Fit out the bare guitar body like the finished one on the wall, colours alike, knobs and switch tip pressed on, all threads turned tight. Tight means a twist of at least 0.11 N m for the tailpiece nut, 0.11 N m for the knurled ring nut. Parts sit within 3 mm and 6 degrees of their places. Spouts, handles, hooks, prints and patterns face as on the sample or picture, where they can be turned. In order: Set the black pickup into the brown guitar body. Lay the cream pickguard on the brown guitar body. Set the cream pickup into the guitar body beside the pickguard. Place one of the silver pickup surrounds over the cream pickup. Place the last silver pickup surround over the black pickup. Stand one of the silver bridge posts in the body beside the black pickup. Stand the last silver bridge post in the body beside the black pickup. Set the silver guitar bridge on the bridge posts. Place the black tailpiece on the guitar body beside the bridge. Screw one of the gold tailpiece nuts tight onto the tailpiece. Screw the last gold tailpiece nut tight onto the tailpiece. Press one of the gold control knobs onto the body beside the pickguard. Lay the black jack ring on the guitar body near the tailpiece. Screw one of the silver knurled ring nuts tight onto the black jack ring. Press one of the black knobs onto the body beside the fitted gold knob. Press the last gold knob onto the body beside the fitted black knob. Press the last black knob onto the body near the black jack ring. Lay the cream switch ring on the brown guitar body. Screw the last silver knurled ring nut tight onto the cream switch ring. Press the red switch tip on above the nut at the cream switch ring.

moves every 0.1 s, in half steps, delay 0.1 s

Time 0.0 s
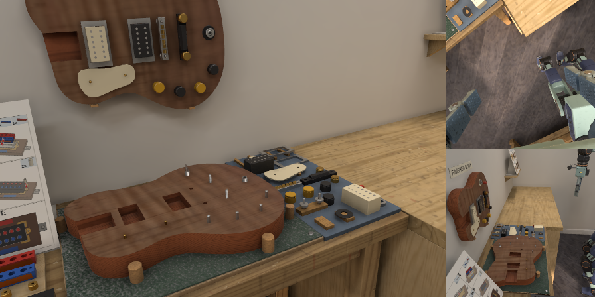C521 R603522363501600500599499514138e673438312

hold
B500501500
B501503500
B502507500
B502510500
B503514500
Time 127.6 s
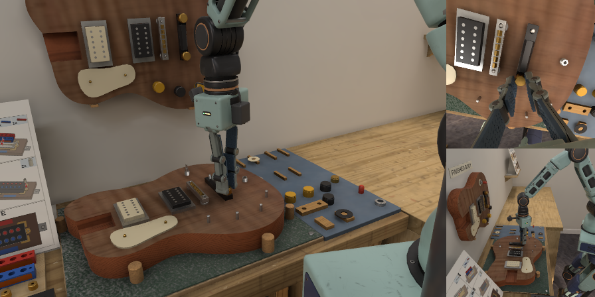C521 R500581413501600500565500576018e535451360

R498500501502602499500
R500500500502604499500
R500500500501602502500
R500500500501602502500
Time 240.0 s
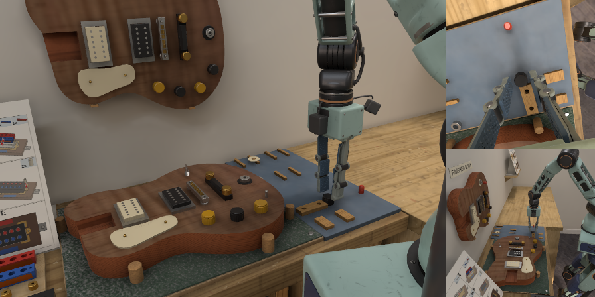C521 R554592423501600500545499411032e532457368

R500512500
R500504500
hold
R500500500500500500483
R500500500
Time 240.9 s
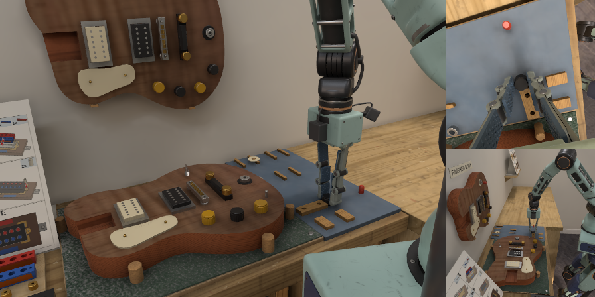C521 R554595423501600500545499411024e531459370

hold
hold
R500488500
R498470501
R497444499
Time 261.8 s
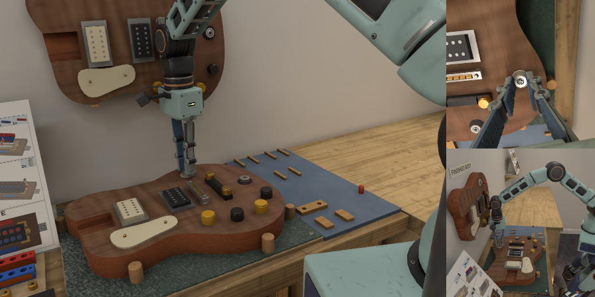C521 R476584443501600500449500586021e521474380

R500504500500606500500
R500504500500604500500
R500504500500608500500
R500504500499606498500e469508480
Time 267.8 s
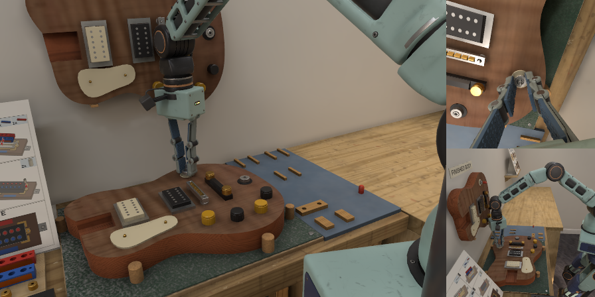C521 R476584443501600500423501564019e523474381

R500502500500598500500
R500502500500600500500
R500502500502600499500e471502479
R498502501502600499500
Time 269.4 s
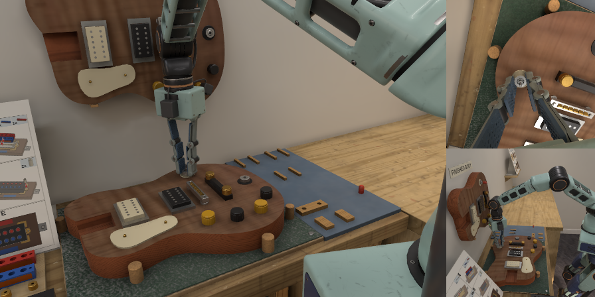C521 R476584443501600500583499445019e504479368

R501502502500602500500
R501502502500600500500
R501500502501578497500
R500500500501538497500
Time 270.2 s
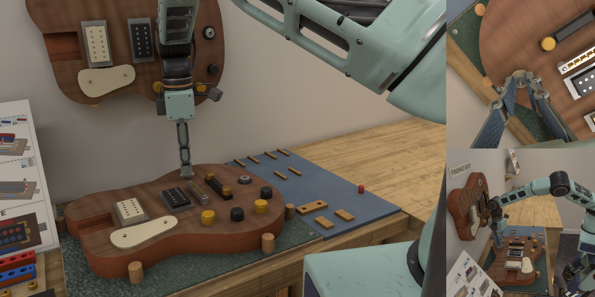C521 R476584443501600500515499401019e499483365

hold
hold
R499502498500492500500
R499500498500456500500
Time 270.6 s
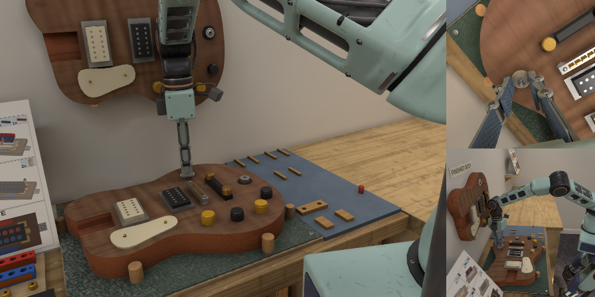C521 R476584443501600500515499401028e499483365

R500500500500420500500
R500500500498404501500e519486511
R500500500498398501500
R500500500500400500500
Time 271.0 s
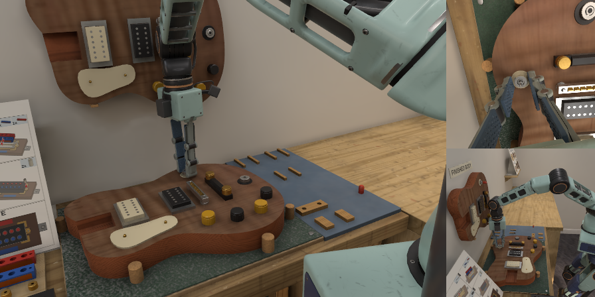C521 R476584443501600499567499426028e501481367

R500498500500398500500
R500500500500400500500e518490512
R500500500498398501500
R500500500498400501500
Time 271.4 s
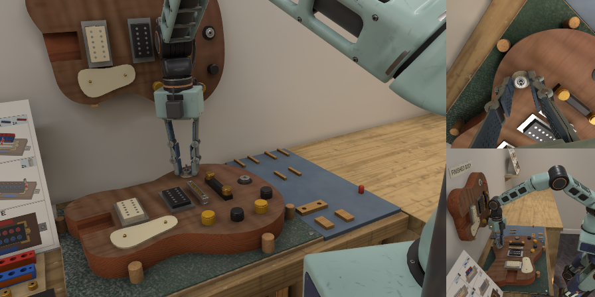C521 R476585443501600500600499493028e506478369

R501498502500400500500
R500500500500400500500
R499500498500400500500e518494512
R500500500500398500500
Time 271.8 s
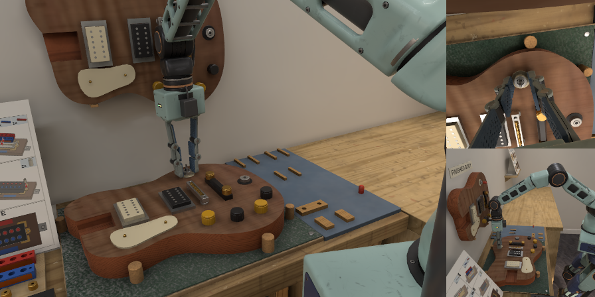C521 R476584443501600500576499565028e511476373

R500500500500402500500
R500500500498402501500
R500500500498400501500
R500500500500400500500
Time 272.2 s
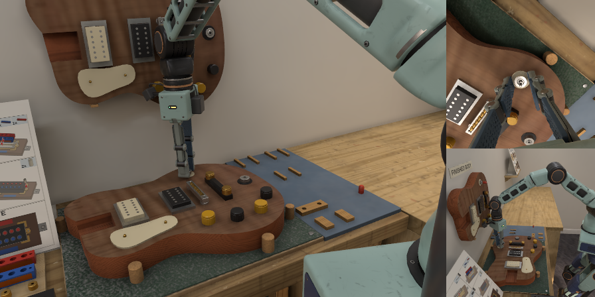C521 R476584443501600500511500599028e516475376

R500500500500402500500e515498512
R500500500500400500500
R500500500500398500500
R503500501500400500500
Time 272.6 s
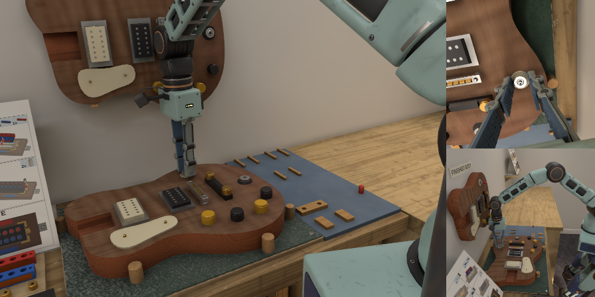C521 R476585443501600500440501580028e520474379

R500500500500406500500
R500500500500442500500
hold
hold
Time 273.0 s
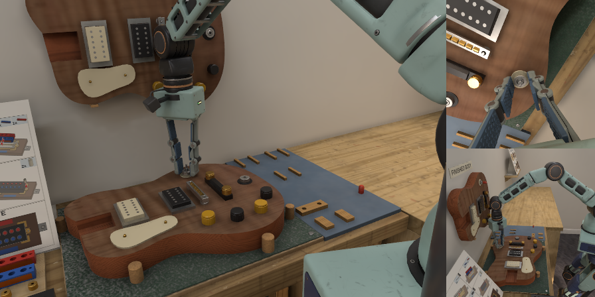C521 R476585443501600500407501536028e524474382

R499500498498500501484
hold
hold
hold
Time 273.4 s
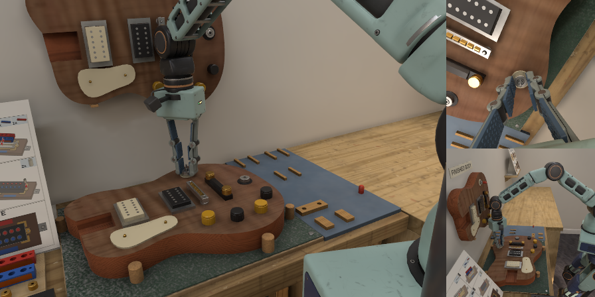C521 R476585443501600499407501536021e525474383

R500500500
hold
R500500500500508500500
R500500500500546500500
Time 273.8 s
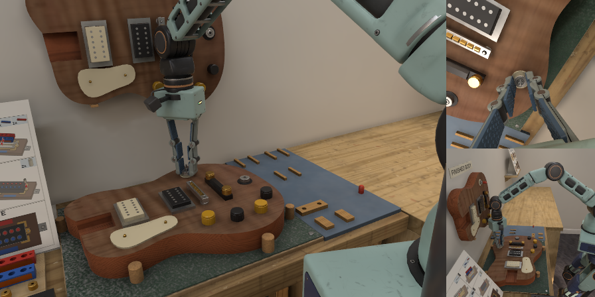C521 R476585443501600499407501537020e525474383

R500500500502586499500
R500500500502604499500
R500500500500608500500e471500479
R500500500500608500500
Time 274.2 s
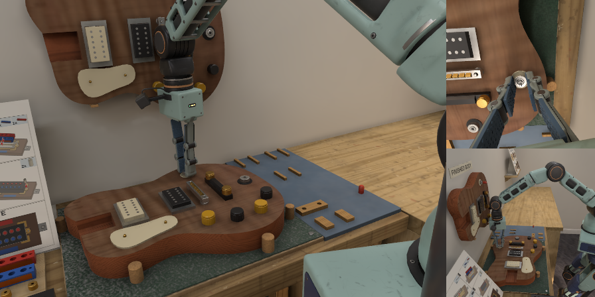C521 R476585443501600500447501585020e522474380

R500500500501604497500
R500500500499606498500
R500500500500606500500
R500500500500608500500
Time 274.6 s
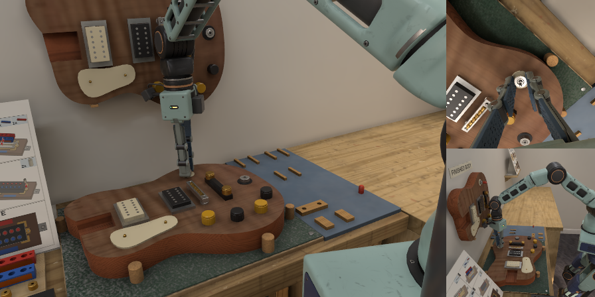C521 R476584443501600499524500597020e516475376

R500500500502608499500
R500500500502608499500e470508481
R500500500500608500500
R500500500500606500500
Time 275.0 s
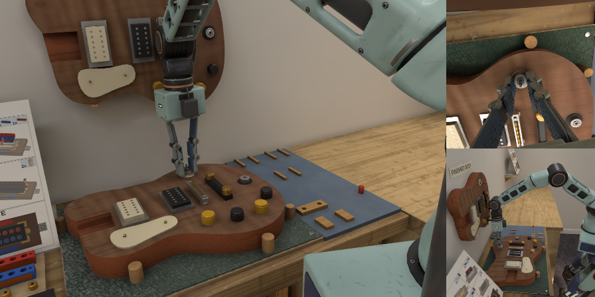C521 R476584443501600500588500548020e511476373

R500500500500606500500
R500500500502606499500
R500500500502606499500e472516483
R500500500500606500500
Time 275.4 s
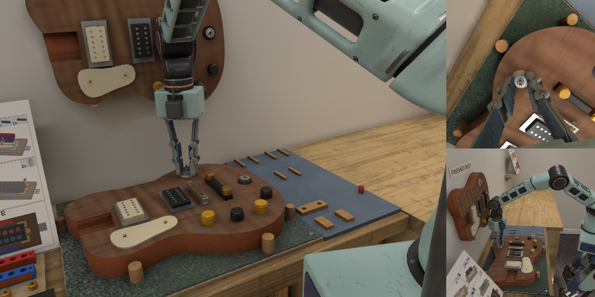C521 R476584443501600500595499470020e506478369

R500500500500606500500
R500500500499608498500
R500500500501602497500
R500500500502560499500
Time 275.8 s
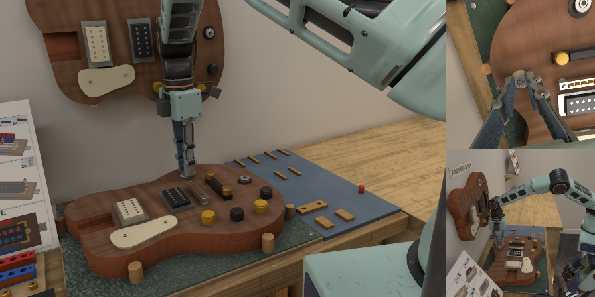C521 R476584443501600499544499410020e501481366

R500500500500520500500
hold
hold
R500500500500500500510
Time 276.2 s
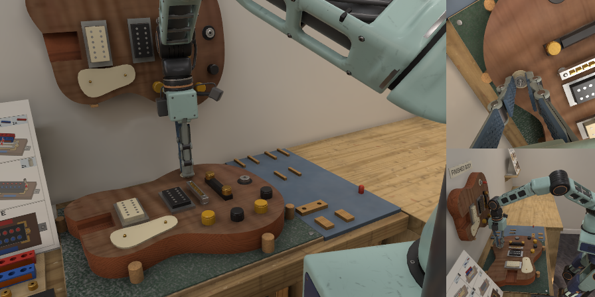C521 R476584443501600500528499404020e500482365

R500500500500500500507
hold
hold
R500500500500492500500
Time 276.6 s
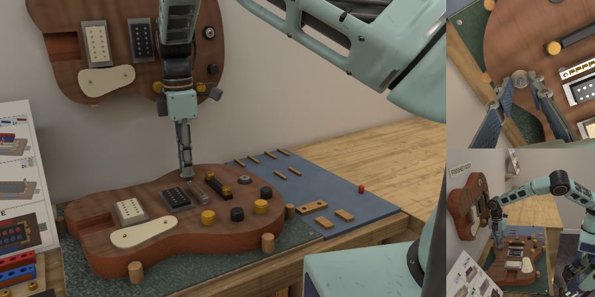C521 R476584443501600500528499404028e500482365

R500500500500456500500e504496502
R501500502500418500500
R501500502500400500500
R500500500500396500500
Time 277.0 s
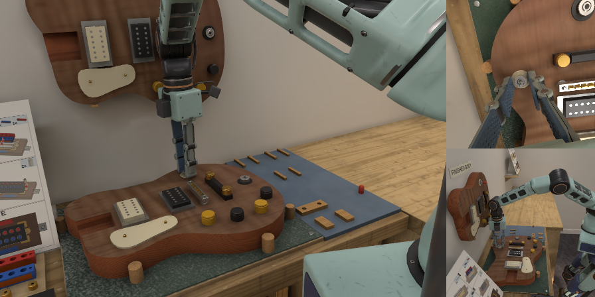C521 R476585443501600500564499423028e501481366

R499500498500396500500
R500500500498396501500e519490514
R500500500498396501500
R500500500500396500500
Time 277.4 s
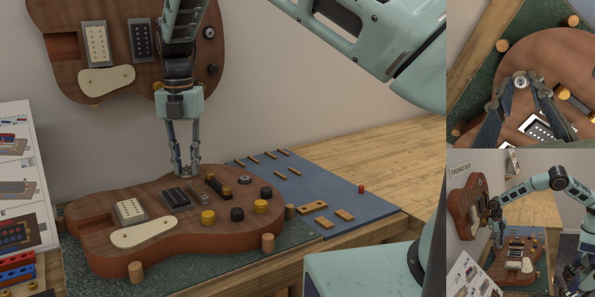C521 R476585443501600500600499492028e506478369

R500500500500398500500
R500500500500398500500
R500500500500398500500
R500498500500398500500
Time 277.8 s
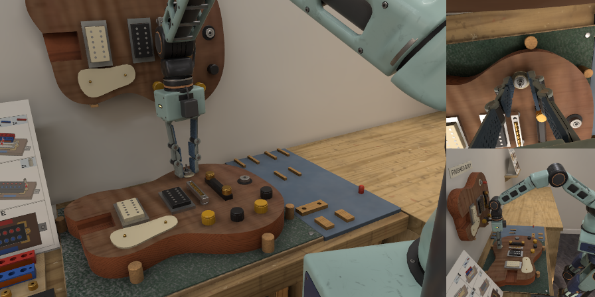C521 R476585443501600500576499565028e511476373

R500500500500398500500
R500500500500396500500e519498514
R500500500500398500500
R500500500500396500500
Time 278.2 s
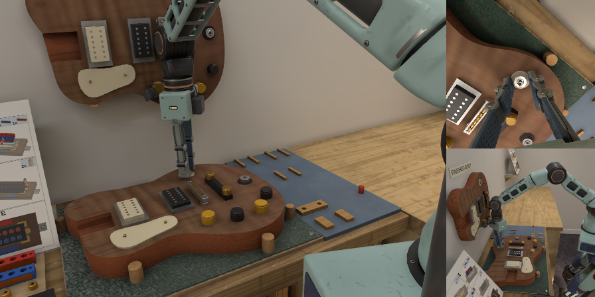C521 R476585443501600500508500600028e516475376

R502500499500398500500
R500500500498398501500
R500500500500398500500
R500500500500404500500e515500512
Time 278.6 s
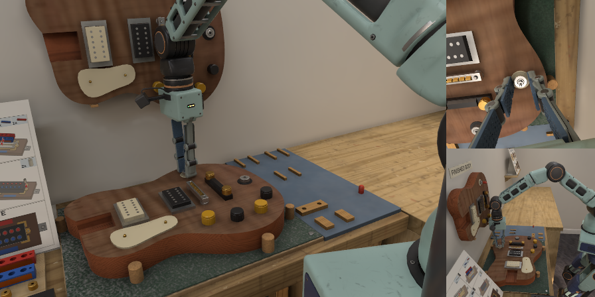C521 R476585443501600500435501576028e521474380

R499498498500442500500
R498500501500478500500
hold
R500500500500500500484
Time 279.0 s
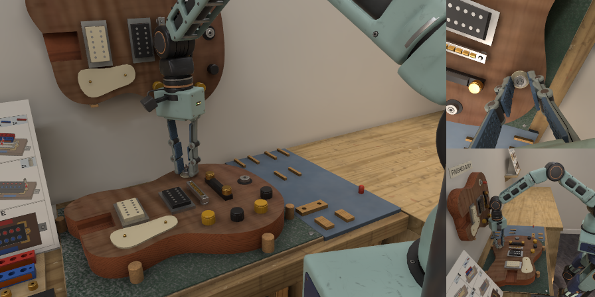C521 R476585443501600500412501548028e523474381

hold
hold
hold
R500500500
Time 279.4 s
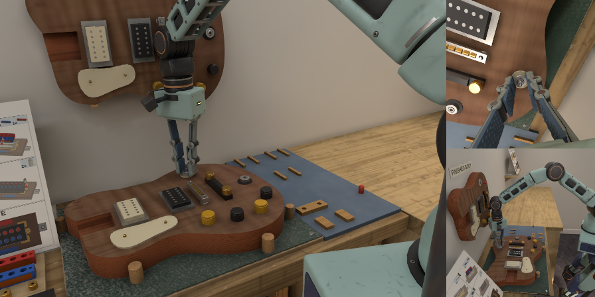C521 R476585443501600500412501548021e523474381

hold
R500500500500508500500
R500500500500544500500
R500502500500584500500
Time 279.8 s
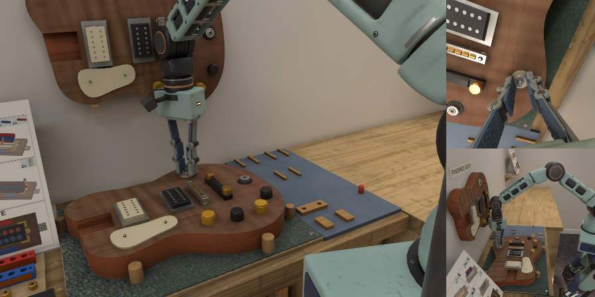C521 R476585443501600500416501554020e523474381

R500502500500600500500
R500502500500602500500
R500502500500602500500
R500502500500604500500
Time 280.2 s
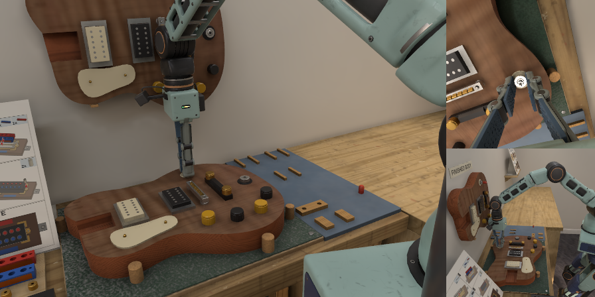C521 R476585443501600500475500597020e519474379

R500502500499604498500
R500502500499602498500e470508481
R500502500500604500500
R500502500502604499500
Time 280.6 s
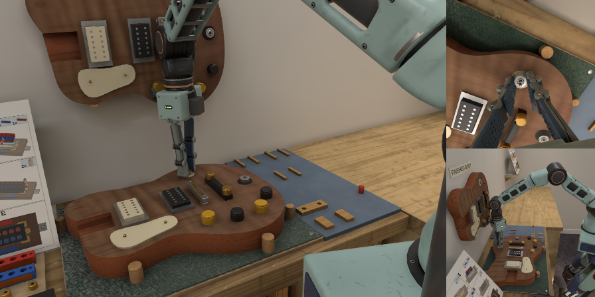C521 R476585443501600499551500586020e514475375

R500502500501604497500
R500502500499602498500
R500502500500604500500
R500500500502604499500
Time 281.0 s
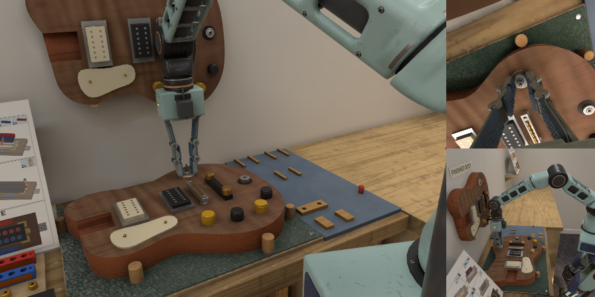C521 R476585443501600499597499525020e509477372

R500500500502604499500e470514481
R500500500502602499500
R500500500502604499500
R500500500500604500500
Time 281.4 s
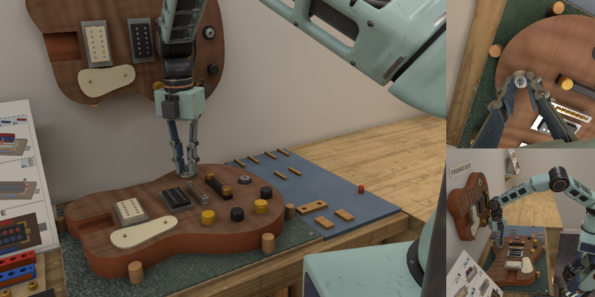C521 R476585443501600500586499449020e504479368

R500500500500602500500
R500500500500598500500
R500500500502558499500
R500500500502520499500
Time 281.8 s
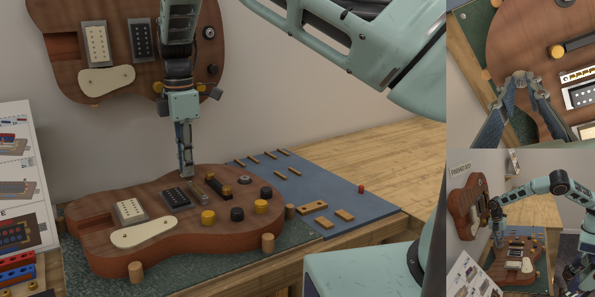C521 R476585443501600500531499405020e500482365

R500500500500504500500
hold
hold
R500500500500500500510
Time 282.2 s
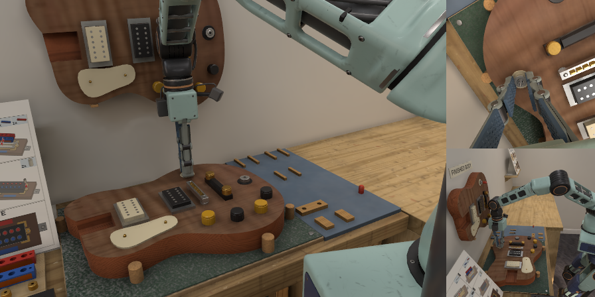C521 R476585443501600500527500404020e499482365

R500500500500500500507
hold
hold
R500500500500492500500
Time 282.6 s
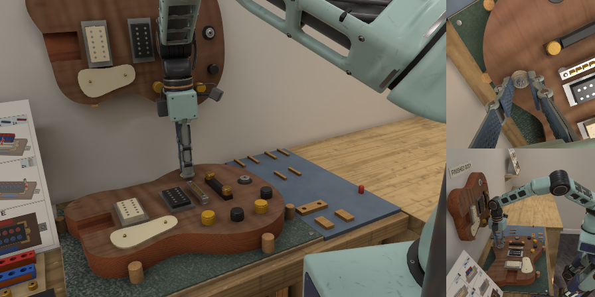C521 R476585443501600500527500404027e499482365

R500500500500456500500e503498505
R501500502500416500500
R501500502500400500500
R500500500500398500500
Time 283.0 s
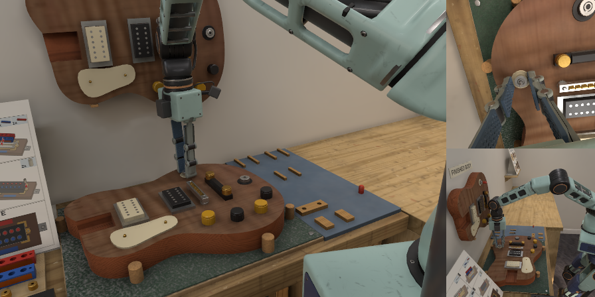C521 R476585443501600500565500424027e501481366

R500500500500398500500
R500500500499396498500
R500500500499396498500e519492514
R500500500498394501500
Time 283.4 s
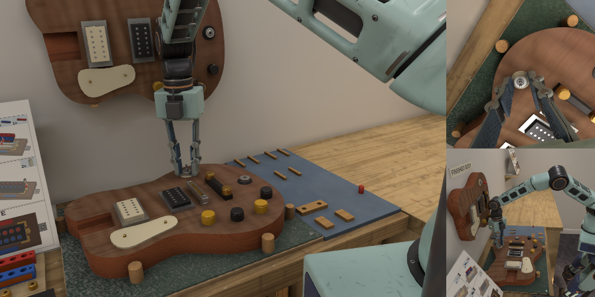C521 R476585443501600500600499491028e506478369

R500500500498396501500
R500500500500398500500
R499500498500396500500e518492512
R502500499500398500500
